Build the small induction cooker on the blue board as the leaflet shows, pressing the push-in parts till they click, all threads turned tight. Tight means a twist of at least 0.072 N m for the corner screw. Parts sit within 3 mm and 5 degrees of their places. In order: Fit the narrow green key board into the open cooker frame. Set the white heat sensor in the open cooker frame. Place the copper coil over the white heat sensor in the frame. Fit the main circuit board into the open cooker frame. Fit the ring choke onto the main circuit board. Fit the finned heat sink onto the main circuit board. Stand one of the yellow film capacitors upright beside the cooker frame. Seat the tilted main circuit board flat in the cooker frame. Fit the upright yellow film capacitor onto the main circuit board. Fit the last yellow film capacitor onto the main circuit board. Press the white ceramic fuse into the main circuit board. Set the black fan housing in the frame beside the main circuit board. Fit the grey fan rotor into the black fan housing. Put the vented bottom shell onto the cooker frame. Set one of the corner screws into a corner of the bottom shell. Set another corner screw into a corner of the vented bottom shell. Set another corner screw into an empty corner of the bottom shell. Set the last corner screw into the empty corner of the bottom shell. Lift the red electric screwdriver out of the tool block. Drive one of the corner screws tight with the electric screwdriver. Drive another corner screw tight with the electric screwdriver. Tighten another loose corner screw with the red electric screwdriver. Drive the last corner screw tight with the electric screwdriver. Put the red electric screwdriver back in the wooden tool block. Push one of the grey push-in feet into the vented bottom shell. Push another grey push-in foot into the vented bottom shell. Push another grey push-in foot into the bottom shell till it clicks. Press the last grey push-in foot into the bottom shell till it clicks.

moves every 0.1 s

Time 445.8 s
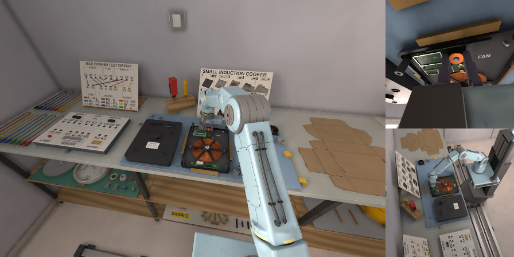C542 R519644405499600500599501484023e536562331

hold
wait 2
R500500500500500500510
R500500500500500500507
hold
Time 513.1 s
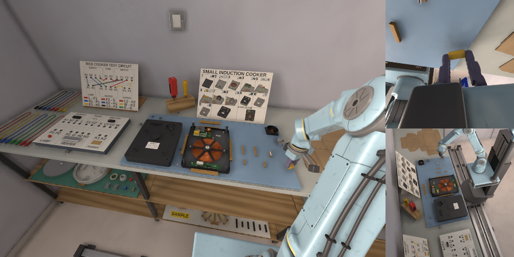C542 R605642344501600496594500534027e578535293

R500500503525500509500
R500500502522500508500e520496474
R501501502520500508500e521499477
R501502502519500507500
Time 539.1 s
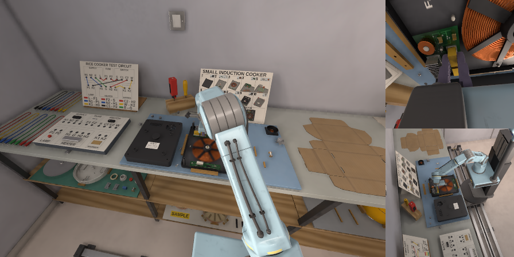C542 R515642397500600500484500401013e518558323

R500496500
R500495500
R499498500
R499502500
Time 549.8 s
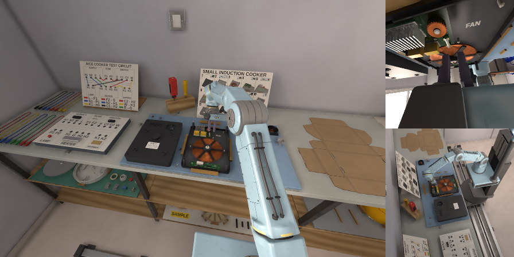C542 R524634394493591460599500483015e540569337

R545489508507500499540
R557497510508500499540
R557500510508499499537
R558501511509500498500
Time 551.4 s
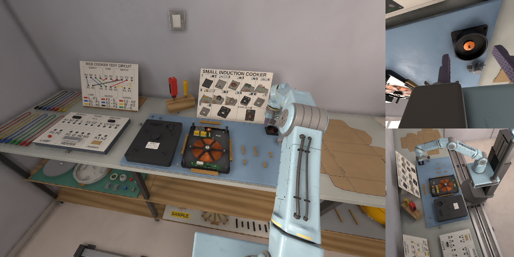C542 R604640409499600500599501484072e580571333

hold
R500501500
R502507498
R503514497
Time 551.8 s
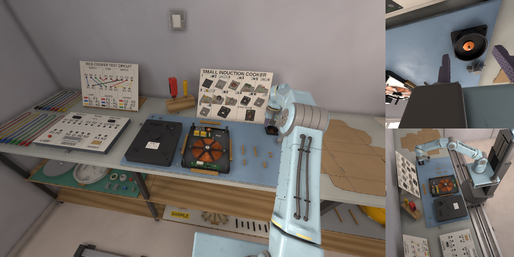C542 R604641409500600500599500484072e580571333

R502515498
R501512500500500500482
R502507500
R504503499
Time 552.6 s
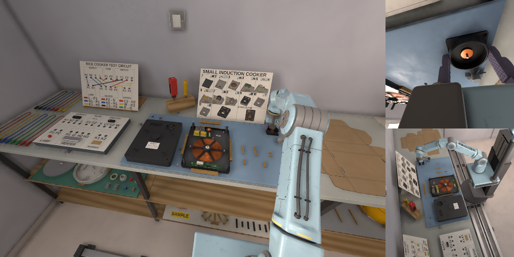C542 R606646408500600500599500484062e581572334

R499465500
R496449499500500500490
R489445498
R469460495
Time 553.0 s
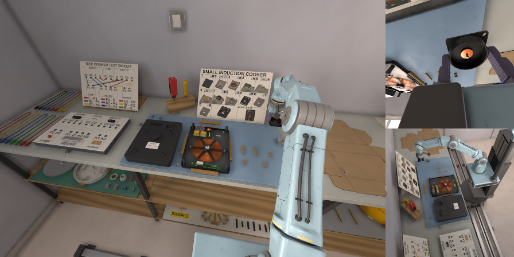C542 R603626407500600500599501484062e578566330

R449480493
R438493492
R437498491
R436500492
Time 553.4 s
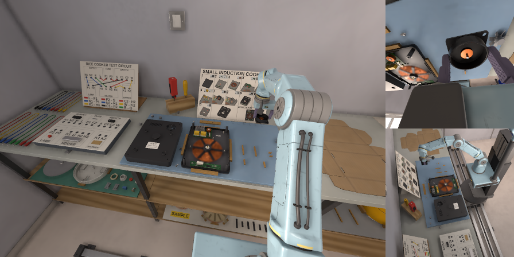C542 R579621404500600500599501484062e565555325

R436500492
R437499491
R435499491
R436500492
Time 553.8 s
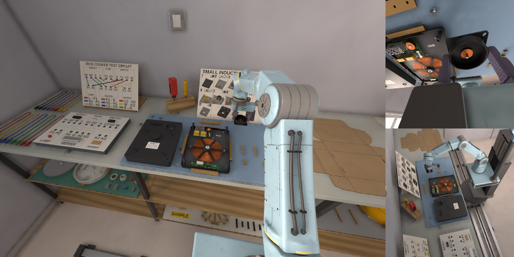C542 R550621400499600500599501484062e552549321

R439505492500500500500
R453522494
R469540496
R484544499
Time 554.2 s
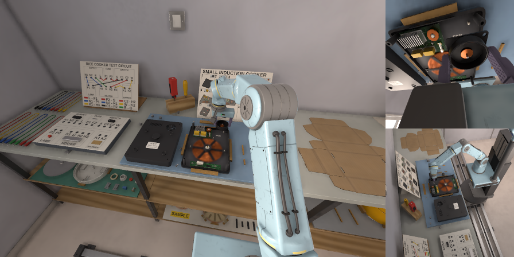C542 R529630398499600500599501484062e542551322

R495536499
R500519500
R501506500
R500500500
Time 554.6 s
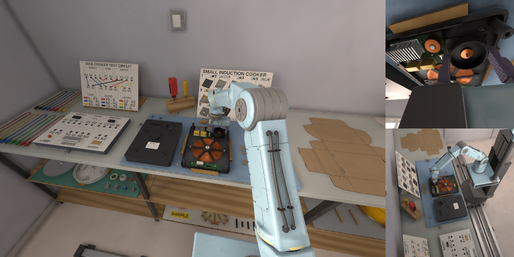C542 R528640398499600500599501484062e541554325

hold
hold
R500502501
R500504502
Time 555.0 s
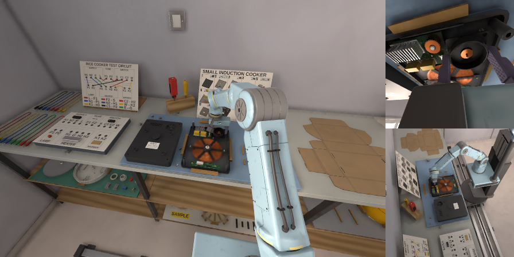C542 R527641398499600500599501484062e541554325

R500505501
R500505500
R500505500
R500505500
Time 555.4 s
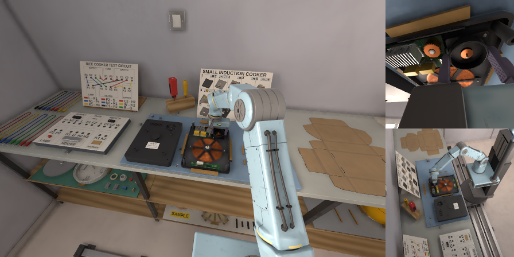C542 R528643398499600500599501484062e541555326

R500505500
R500505500
R500506500
R500506500
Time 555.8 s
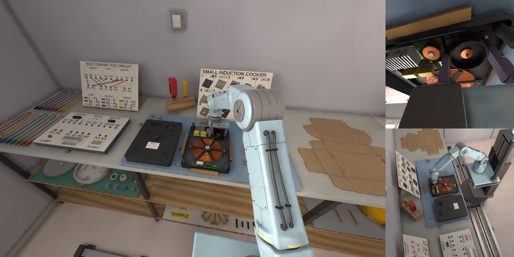C542 R527645398499600500599501484062e541556327

R500500500
hold
hold
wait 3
R500500500500500500510
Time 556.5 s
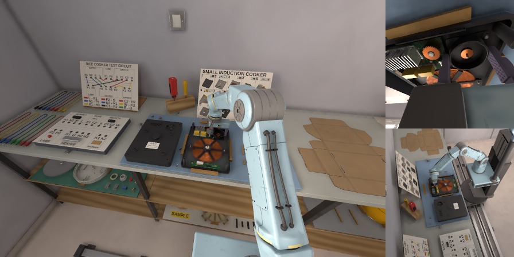C542 R528645398499600500599501484062e541556327

R500500500500500500507
hold
hold
hold
R499500500
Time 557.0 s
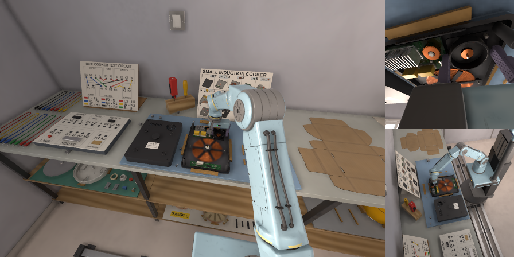C542 R527645398499600500599501484069e541556327

R499498500
R499490500
R503483500
R517483498
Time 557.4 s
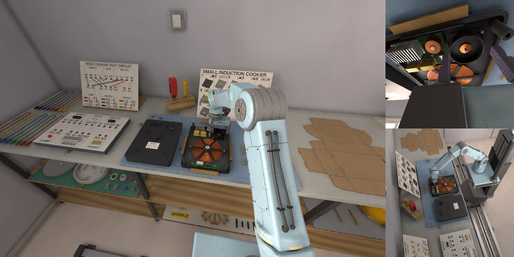C542 R529640398499600500599501484069e541554325

R533488496500500500461
R548495494
R558499493
R563501493
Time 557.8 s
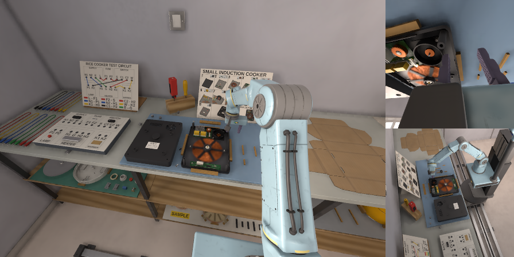C542 R551638395499600500599501484041e551550322

R562501492
R562501492
R563501492
R562501493
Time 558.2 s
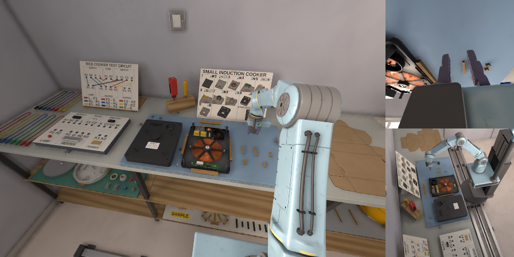C542 R579638392499600500599501484030e564550320

R562502493
R561502492
R558501493
R549501494
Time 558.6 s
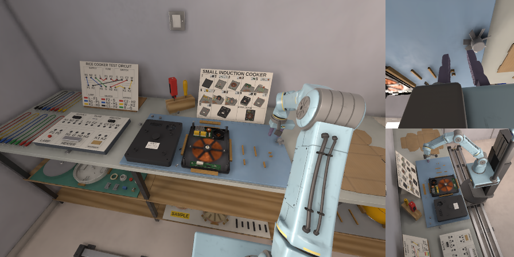C542 R604639389500600500599501484030e577553319

R535501496
R518500498500500500500
R505500499
hold
hold
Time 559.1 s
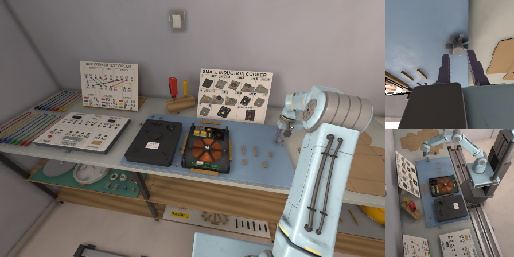C542 R611639388499600500599501484030e582554319

R502507499
R503513497
R503515498
R501511499500500500470
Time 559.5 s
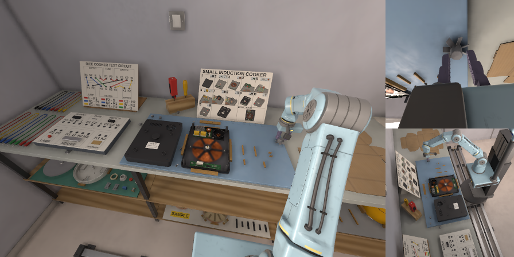C542 R612643387499600500599501484030e583556320

R501507500
R501503500
R501501500
hold
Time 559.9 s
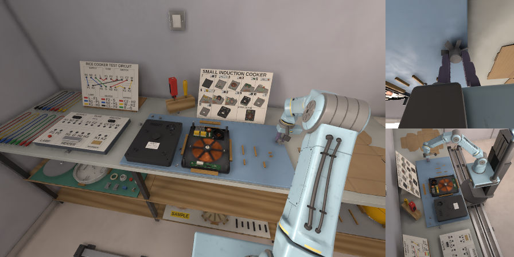C542 R613645387500600500599500484021e584557320

hold
R500485500
R497469500
R481463502500502500500
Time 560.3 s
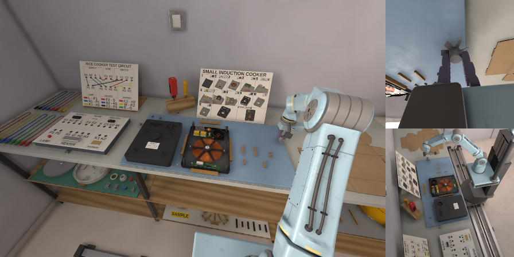C542 R612638387499600500599501484021e583554318

R463469505500504500500
R448482507500504500500
R441494507500505500500
R439500508500505500500
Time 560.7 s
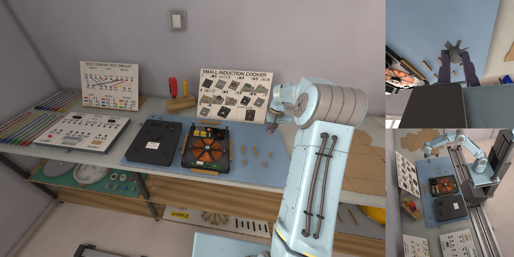C542 R592630389500600500597501478021e571548317

R439499508500505500500
R439500508500505500500
R438500508500505500500
R439499508500505501500
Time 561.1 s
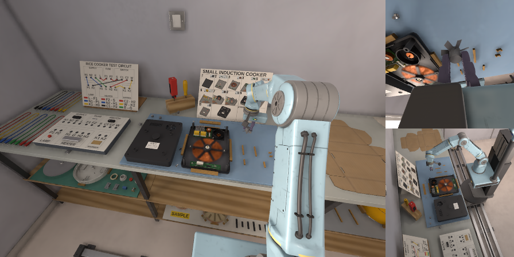C542 R564630393500600500595500470021e557547318

R439500508500506501500
R440503508500505500500
R444505507500505500500
R462514505
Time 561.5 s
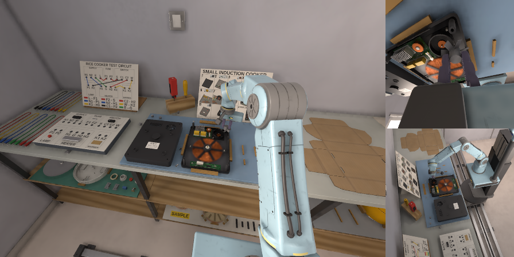C542 R538630396499600500593501462021e544549321

R481522503500501500500
R494516502
R498505500
hold
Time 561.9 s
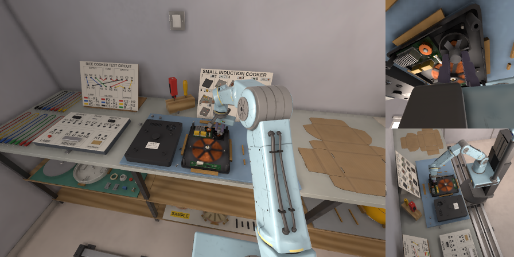C542 R533637397499600500592501461021e542552323

hold
hold
R501502501
R501505501
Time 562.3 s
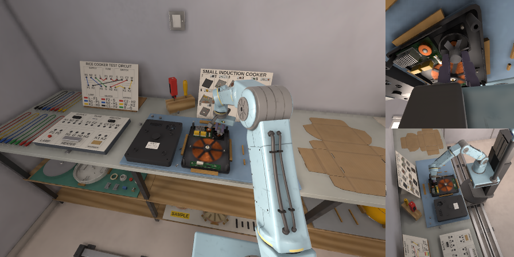C542 R533637397499600500592501461021e542552323

R500506501
R500505500
R500505500
R500506500
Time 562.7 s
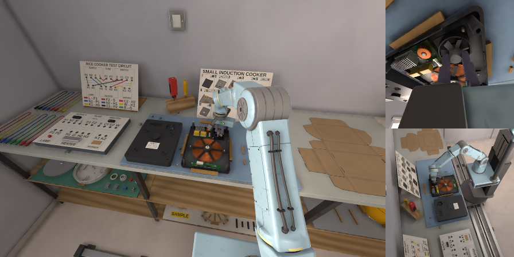C542 R533640397499600500592501461021e542553324

R500506500
R500505500
R500505500
R500507500
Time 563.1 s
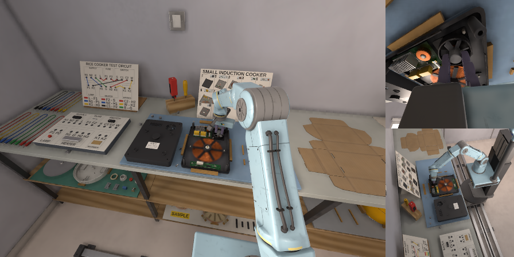C542 R533641398500600500592501461021e541554325

R500510500
R500512500
R501514500
R501516500
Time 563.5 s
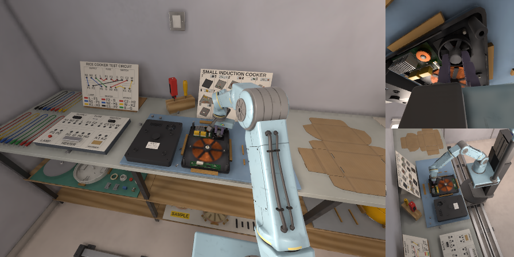C542 R533642398500600501592501461021e541554326

R500501501
R500499500
hold
hold
hold
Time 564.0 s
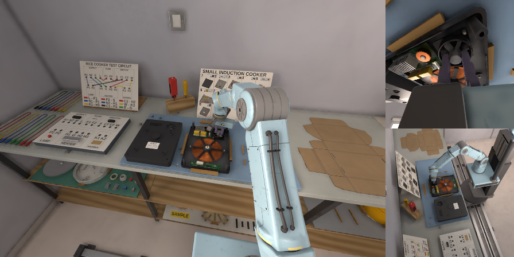C542 R533642397499600500592501461021e541554325

hold
R501500500500500500510
R501500500500501500507
hold
hold
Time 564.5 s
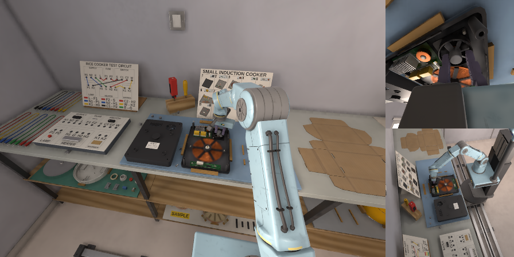C542 R533641398499600500592501461028e542554325

hold
R500500500
R499497501
R499489501
R495483499500499500500
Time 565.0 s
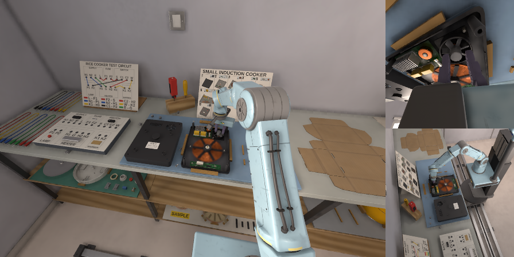C542 R533638398499600500592501461028e541553324

R481483497500498500500
R464487496500497500521
R449493494500496500500
R441497493500495500500
